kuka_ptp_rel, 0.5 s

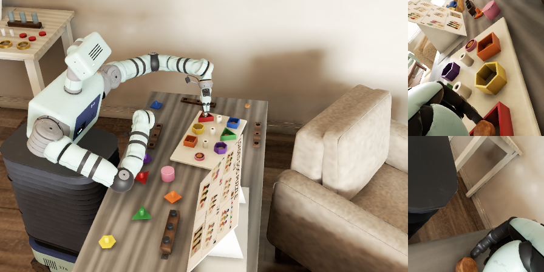R joints 81 15 -63 109 110 -88 -4, 295 132 13, 0 0 -100, -66 75 0, 20, tips 13 17 104, 13 62 105, 5 37 62. L joints 33 78 -4 97 130 -88 -19, 525 376 54, 0 0 -100, -49 87 0, 11, tips 13 -23 104, 13 -56 105, 6 -38 53. Torso joints 111. Base. Camera 1057 -1238 1260, -25 74 -62, 95 32 1

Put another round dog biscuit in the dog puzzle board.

R: GRIP(20.3)
L: GRIP(24.7)
L: SET_thumb({thumb_x -2.6, thumb_y 22.6, thumb_z 2.4})
L: SET_index({index_x -0.3, index_y -12.9, index_z 2.0})
